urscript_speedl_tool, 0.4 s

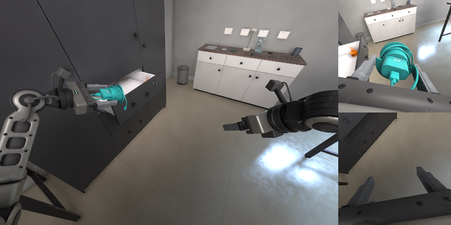R 243 303 278, -20 79 58, 94 0 33, 94. L -241 263 398, 65 35 68, 59 34 -73, 78. Base. Head 6 42. Camera 624, 0 67 74, 100 0 0

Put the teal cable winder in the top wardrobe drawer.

speedl(in_tool([0.000, 0.000, 0.000, 0.00, 0.00, 0.00]), a=5) # right
rq_move(37) # right
speedl(in_tool([0.000, 0.000, 0.000, 0.00, 0.00, 0.00]), a=5) # left
rq_move(97) # left
set_base([0.318, 0.007, 0.098])
set_head([0.00, 0.00])
